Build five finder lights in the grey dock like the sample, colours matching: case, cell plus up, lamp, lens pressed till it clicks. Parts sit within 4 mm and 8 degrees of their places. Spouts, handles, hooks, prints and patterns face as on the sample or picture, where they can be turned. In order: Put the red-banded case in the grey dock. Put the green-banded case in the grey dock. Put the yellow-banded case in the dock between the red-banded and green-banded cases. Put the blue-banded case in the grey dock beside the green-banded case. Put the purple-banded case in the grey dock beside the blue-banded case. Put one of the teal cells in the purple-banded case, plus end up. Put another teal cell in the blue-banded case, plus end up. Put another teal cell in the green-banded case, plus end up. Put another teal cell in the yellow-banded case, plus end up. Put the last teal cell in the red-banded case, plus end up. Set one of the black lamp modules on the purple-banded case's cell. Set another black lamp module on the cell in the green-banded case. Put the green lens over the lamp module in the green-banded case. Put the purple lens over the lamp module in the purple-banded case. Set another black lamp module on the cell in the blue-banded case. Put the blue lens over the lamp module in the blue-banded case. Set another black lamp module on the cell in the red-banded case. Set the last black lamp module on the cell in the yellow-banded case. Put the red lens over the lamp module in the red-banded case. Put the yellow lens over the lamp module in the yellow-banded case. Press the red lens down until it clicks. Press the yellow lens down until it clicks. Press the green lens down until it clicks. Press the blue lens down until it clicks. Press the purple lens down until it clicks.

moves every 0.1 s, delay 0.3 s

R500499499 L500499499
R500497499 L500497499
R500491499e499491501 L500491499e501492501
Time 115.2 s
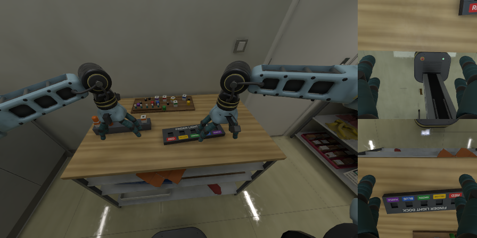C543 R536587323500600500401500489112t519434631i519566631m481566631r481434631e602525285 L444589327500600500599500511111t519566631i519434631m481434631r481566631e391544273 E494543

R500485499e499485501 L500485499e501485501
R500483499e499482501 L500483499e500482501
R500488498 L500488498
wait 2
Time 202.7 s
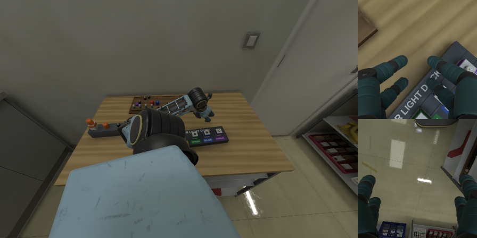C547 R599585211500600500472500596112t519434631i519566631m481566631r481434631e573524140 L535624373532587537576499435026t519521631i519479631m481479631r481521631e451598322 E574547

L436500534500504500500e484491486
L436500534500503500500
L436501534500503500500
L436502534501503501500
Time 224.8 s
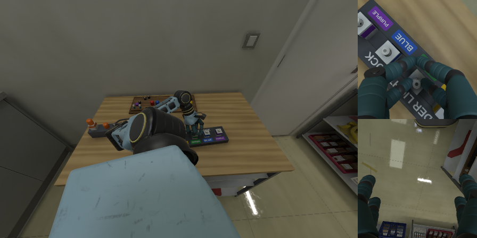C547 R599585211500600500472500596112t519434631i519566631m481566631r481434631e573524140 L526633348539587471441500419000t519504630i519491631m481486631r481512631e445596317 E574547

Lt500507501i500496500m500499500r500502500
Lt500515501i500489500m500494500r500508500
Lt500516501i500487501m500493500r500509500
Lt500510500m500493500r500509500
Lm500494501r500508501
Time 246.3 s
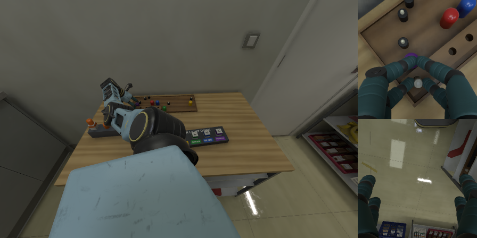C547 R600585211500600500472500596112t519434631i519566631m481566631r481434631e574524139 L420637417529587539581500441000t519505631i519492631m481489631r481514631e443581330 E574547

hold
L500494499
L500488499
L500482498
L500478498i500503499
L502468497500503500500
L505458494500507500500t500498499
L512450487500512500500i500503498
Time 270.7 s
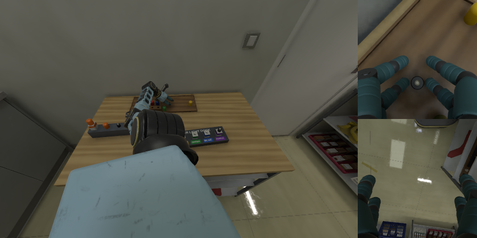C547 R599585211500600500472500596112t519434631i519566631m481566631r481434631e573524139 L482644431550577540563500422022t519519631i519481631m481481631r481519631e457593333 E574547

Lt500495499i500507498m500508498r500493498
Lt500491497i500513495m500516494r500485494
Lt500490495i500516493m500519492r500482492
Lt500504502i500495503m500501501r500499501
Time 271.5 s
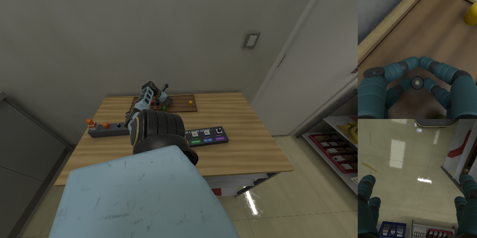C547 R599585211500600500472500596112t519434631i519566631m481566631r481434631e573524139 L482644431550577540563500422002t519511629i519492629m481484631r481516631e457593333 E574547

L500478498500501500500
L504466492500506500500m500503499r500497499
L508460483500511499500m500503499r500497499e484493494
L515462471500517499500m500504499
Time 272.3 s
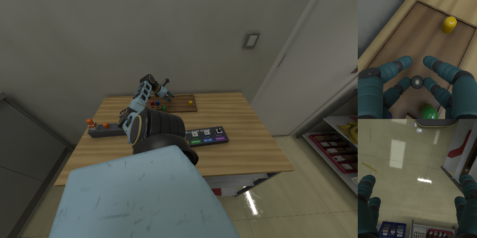C547 R599585211500600500472500596112t519434631i519566631m481566631r481434631e573524139 L485630425555577534552500415013t519515631i519485631m481483632r481517632e453591331 E574547

L528487448499524499500m500505498r500496498
L528490448499524499500
L527492447499524499500r500495498
L528494447499524499500m500505499
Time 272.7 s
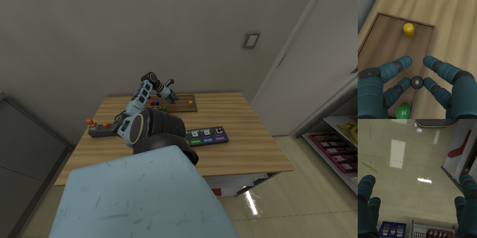C547 R599585211500600500472500596112t519434631i519566631m481566631r481434631e574524140 L494624410561577519529501404014t519515631i519485631m481483631r481516631e448593325 E574547

L527495447499524499500e494502489
L528497447499524499500
L527497447499524499500m500506499r500494499
L527499447499524499500
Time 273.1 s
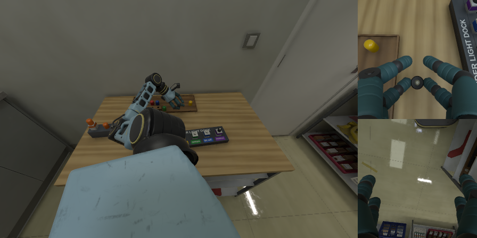C547 R599585211500600500472500596112t519434631i519566631m481566631r481434631e574524140 L503622392564577502503500400014t519515631i519485631m481484631r481516631e446595320 E574547

L527500447500524499500m500506498
L527502447500524500500r500494498
L527504447499524500500m500507498
L526507449499523500500
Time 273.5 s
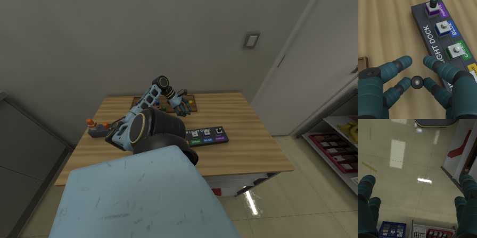C547 R599585211500600500472500596112t519434631i519566631m481566631r481434631e574524140 L513621375562577485477500403014t519515631i519485631m481484632r481516631e445596317 E574547

L524510453499522499500m500507498
L519513463499517499500r500493498
L512515474499512499500
L506511486m500507497
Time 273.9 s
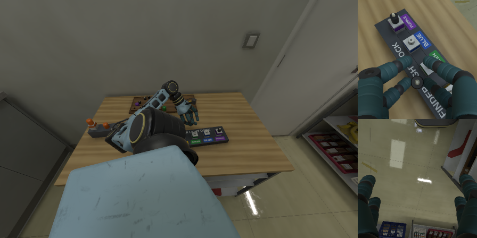C547 R599585211500600500472500596112t519434631i519566631m481566631r481434631e573524140 L521623358556577470452500412014t519515631i519485631m481484632r481516631e445597315 E574547

hold
Lr500493497
L500500499m500507497
hold
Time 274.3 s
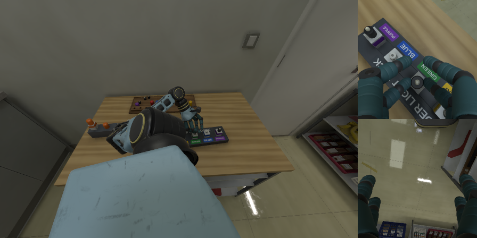C547 R599585211500600500472500596112t519434631i519566631m481566631r481434631e573524140 L525627349552577462441500419014t519515631i519485631m481484631r481516631e446598315 E574547

Lm500508497r500492497
L499500499
L498502499
L498504499
L498505499r500492498
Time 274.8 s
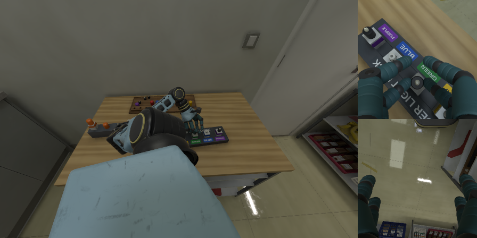C547 R599585211500600500472500596112t519434631i519566631m481566631r481434631e573524140 L526628349552576462441500419014t519515631i519485631m481484631r481516631e446598315 E574547

L499505499
L499506499m500509498
L499507499
L499508499r500491497
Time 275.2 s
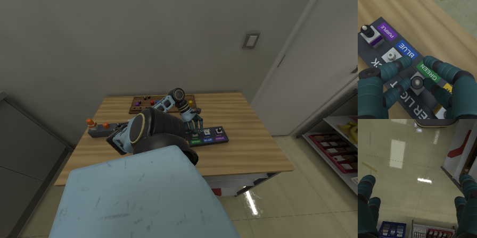C547 R599585211500600500472500596112t519434631i519566631m481566631r481434631e573524140 L525629349552576462441500419014t519515631i519485631m481484631r481516631e446599314 E574547

L499506499
Lm500509497
L500501500
hold
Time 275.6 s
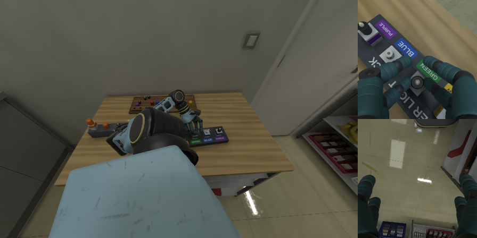C547 R599585211500600500472500596112t519434631i519566631m481566631r481434631e573524140 L525631349552576462441500419014t519515631i519485631m481484632r481516631e446599314 E574547

hold
Lr500490497
L499500499
Lt500505500i500495501m500504497r500495497
Lt500509500i500491500m500498497r500501497
Lm500497497r500502497
Li500494500m500496498r500503498
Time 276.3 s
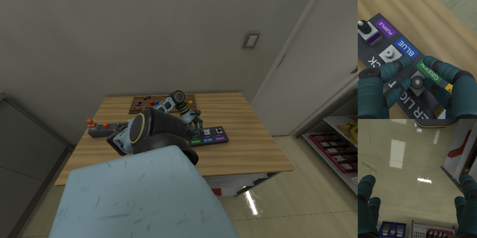C547 R599585211500600500472500596112t519434631i519566631m481566631r481434631e573524140 L526632349552576462441500419014t519515631i519485631m481484632r481516631e446599314 E574547

Lm500496499r500504500
Lm500495502r500506502
Lm500496502
Lm500497502r500504502
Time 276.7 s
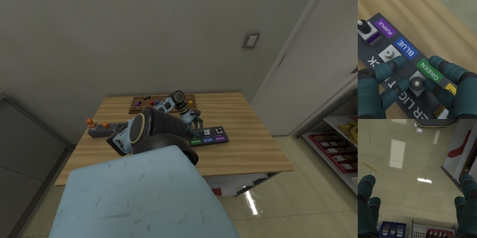C547 R599585211500600500472500596112t519434631i519566631m481566631r481434631e573524140 L525632349552576462441500419030t519524631i519477631m481481629r481518629e446599314 E574547

hold
hold
L496492504501499500500t500504500i500495500m500495500r500505500
L491486510501497500500
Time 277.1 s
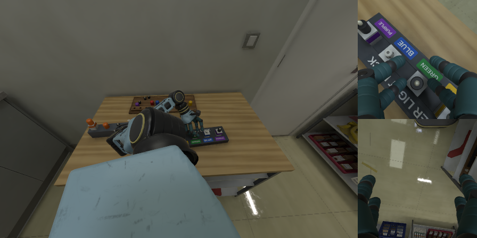C547 R599585211500600500472500596112t519434631i519566631m481566631r481434631e573524140 L525632349552576462441500419032t519524631i519476631m481476631r481524631e446599314 E574547

L481482523500492500500i500496500m500496500
L471484535500487500500
L464487545500484500500
L461491549500482500500
L460494551500482500500
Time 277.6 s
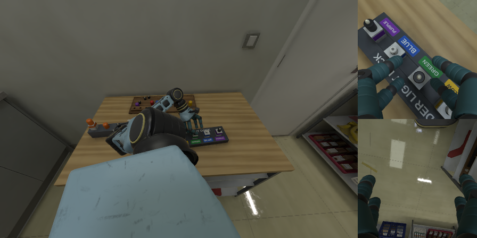C547 R599585211500600500472500596112t519434631i519566631m481566631r481434631e573524140 L523629352553577464444500417039t519528631i519472631m481472631r481528631e445598314 E574547

L459496551500482500500
L459498552501482500500
L459500551501481501500e498489513
L459501552501481501500
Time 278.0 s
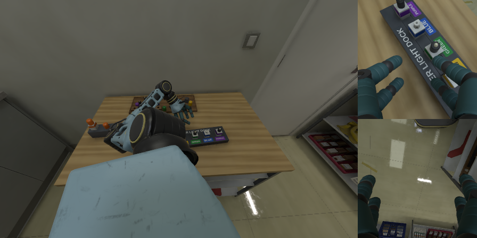C547 R599585211500600500472500596112t519434631i519566631m481566631r481434631e573524140 L511625368559576474460500408040t519528631i519471631m481471631r481529631e444596315 E574547

L459503551501481501500
L459505551501481501500
L460507551501481501500
L461511549501482501500
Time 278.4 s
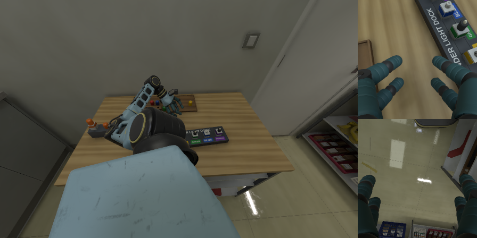C547 R599585211500600500472500596112t519434631i519566631m481566631r481434631e573524140 L498625386563576487480499402040t519528631i519471631m481471631r481529631e444593320 E574547

L463514546501483501500
L471517536501486501500
L479517525501489501500
L488513512
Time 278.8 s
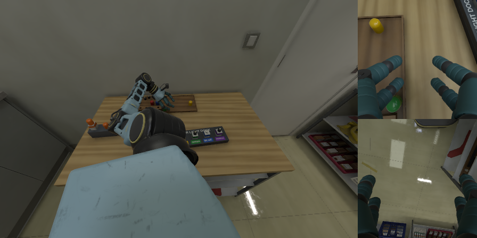C547 R599585211500600500472500596112t519434631i519566631m481566631r481434631e574524139 L485627403565576500501499400040t519528631i519471631m481471631r481529631e446589327 E574547

hold
hold
hold
hold
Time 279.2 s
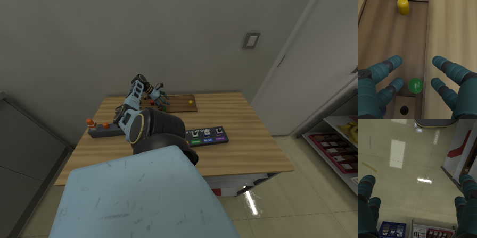C547 R599585211500600500472500596112t519434631i519566631m481566631r481434631e574524139 L477633413564576509514499401040t519528631i519471631m481471631r481529631e450587332 E574547

L499509500
L498518500
L498524499
L498524499
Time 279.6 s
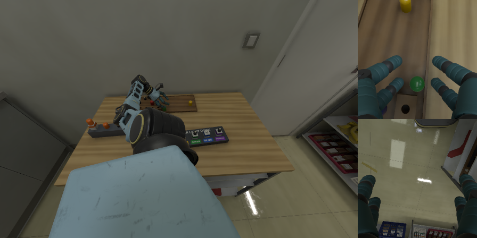C547 R599585211500600500472500596112t519434631i519566631m481566631r481434631e574524139 L477634414563577510515500401040t519528631i519471631m481471631r481529631e450587332 E574547

L499517498
hold
hold
hold
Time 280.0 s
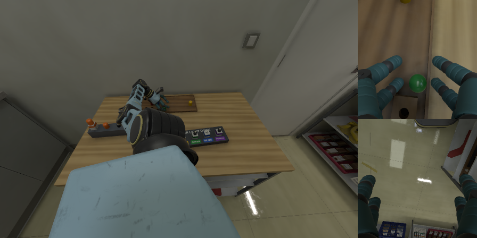C547 R599585211500600500472500596112t519434631i519566631m481566631r481434631e574524139 L476641414564577509515500401040t519528631i519471631m481471631r481529631e452588333 E574547

hold
Lt500495500i500505500m500505500r500495500
hold
Lt500495500i500505500r500495500
Lt500495500i500505500m500505500r500495500
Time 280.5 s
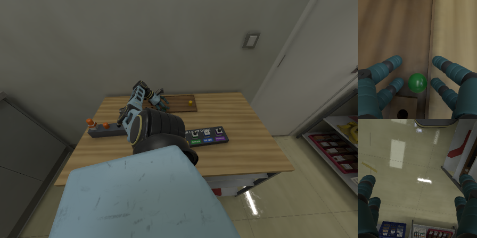C547 R599585211500600500472500596112t519434631i519566631m481566631r481434631e574524139 L476643414563577510515500401040t519528631i519471631m481471631r481529631e453588333 E574547

Li500505500m500505500r500495500
Lt500497499i500504499m500503499r500496499
Lt500493498i500511497m500510497r500489497
Lt500499500i500501500m500502500r500498500
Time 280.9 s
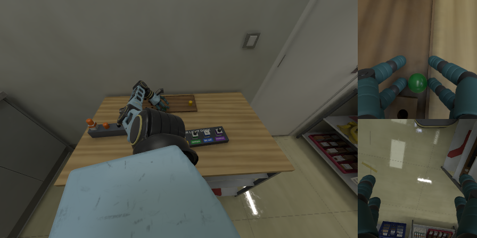C547 R599585211500600500472500596112t519434631i519566631m481566631r481434631e574524139 L476643414563577510515500401027t519521631i519478631m481477631r481523631e453588333 E574547

Lt500501501
Lt500503501
hold
Lm500503500
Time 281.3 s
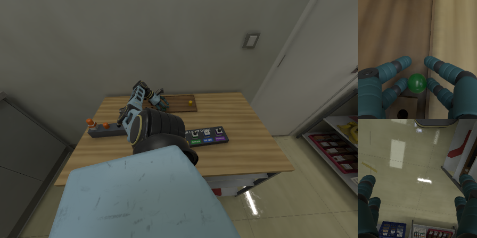C547 R599585211500600500472500596112t519434631i519566631m481566631r481434631e574524139 L476643414563577510515500401017t519517630i519484630m481479631r481520631e453588333 E574547

Lr500498500
hold
L500498499m500503500r500497500
L500489499
L500478498
L504464493500504500500r500496499
L510455485500508500500m500503499
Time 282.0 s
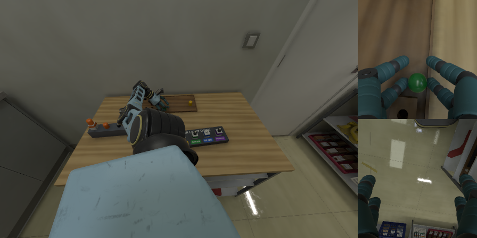C547 R599585211500600500472500596112t519434631i519566631m481566631r481434631e574524139 L476643414563577510515500401022t519519631i519481631m481480632r481521632e453588333 E574547

L520455473500513499500e484497487
L528460462500515499500r500496498
L534469454500517499500
L537475450499518499500m500504498r500496498
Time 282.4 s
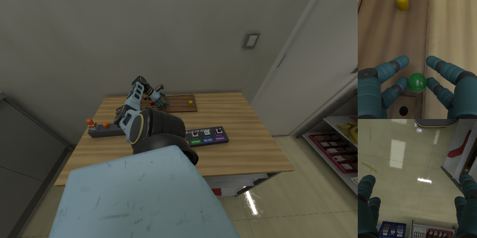C547 R599585211500600500472500596112t519434631i519566631m481566631r481434631e574524139 L478633412563577508512500401022t519519631i519481631m481480632r481521632e450587331 E574547

L539481449499518499500
L540486448499518499500r500496499
L540489447499518499500
L540492446499518499500m500505499
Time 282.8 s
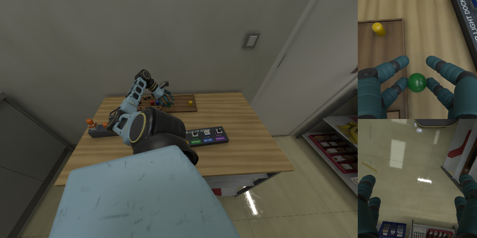C547 R599585211500600500472500596112t519434631i519566631m481566631r481434631e574524140 L488622399564577497494501400022t519519631i519481631m481479632r481520631e445589325 E574547

L540494446499518499500r500495499
L541496446499518499500e499506491
L541499446499518499500
L540502446499518499500
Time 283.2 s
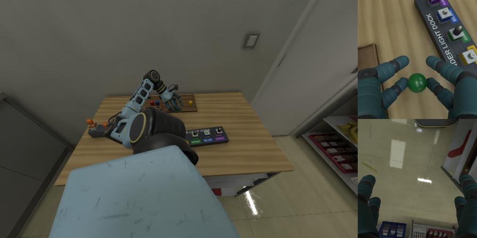C547 R599585211500600500472500596112t519434631i519566631m481566631r481434631e574524140 L501618382562577484475500403022t519519631i519481631m481480631r481520631e443593320 E574547

L539506448500517499500
L536509452500516499500
L528513462500513499500
L519516474499509499500
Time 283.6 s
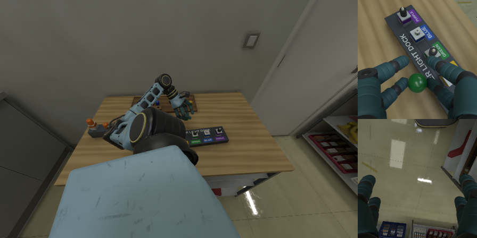C547 R599585211500600500472500596112t519434631i519566631m481566631r481434631e573524140 L515617364557577472456500410022t519519631i519481631m481480631r481520631e443595317 E574547

L510513486499505499500m500506499r500494499
hold
hold
Lm500506498
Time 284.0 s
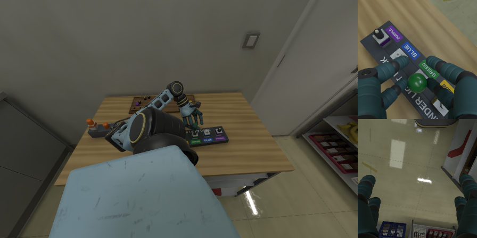C547 R599585211500600500472500596112t519434631i519566631m481566631r481434631e573524140 L525621351552577464443500418022t519519631i519481631m481480631r481520631e445597316 E574547

hold
hold
L498501499
L497502499
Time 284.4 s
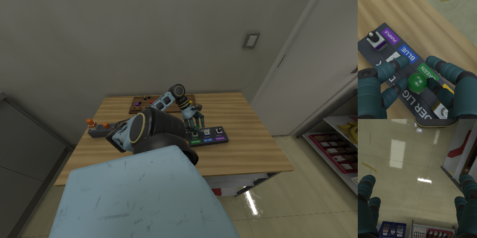C547 R599585211500600500472500596112t519434631i519566631m481566631r481434631e573524140 L526623349552577462441500419022t519519631i519481631m481480631r481520631e445597316 E574547

hold
L498501499r500493498
L499502499
L499504499
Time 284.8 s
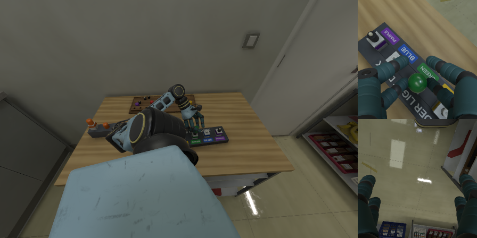C547 R599585211500600500472500596112t519434631i519566631m481566631r481434631e573524140 L526624349552576462441500419022t519519631i519481631m481480631r481520632e445597316 E574547

L499506499
L499508499m500506498
L499509499r500493497
L499510499
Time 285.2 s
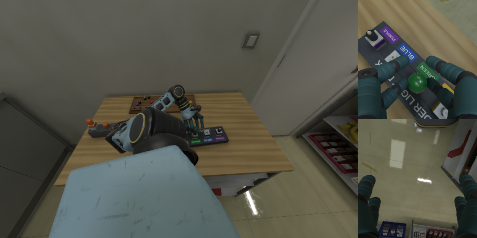C547 R599585211500600500472500596112t519434631i519566631m481566631r481434631e573524140 L525625349552576462441500419022t519519631i519481631m481480631r481520631e445597315 E574547

L499510499
L499510499
Lm500507498
L500503500
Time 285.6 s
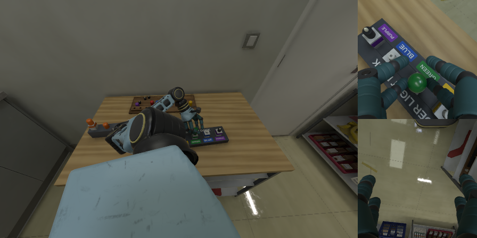C547 R599585211500600500472500596112t519434631i519566631m481566631r481434631e573524140 L525628349552576462441500419022t519519631i519481631m481480631r481520631e445598315 E574547

hold
hold
L499500499r500493499
hold
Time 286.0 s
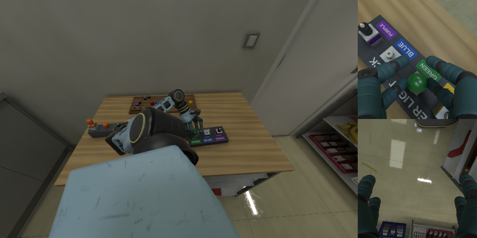C547 R599585211500600500472500596112t519434631i519566631m481566631r481434631e573524140 L525630349552576462441500419022t519519631i519481631m481480631r481520631e445598314 E574547

Lt500509500i500491500m500497498r500503499
Lm500496499r500505499
Li500492500m500495499r500506499
Lm500495500r500506500
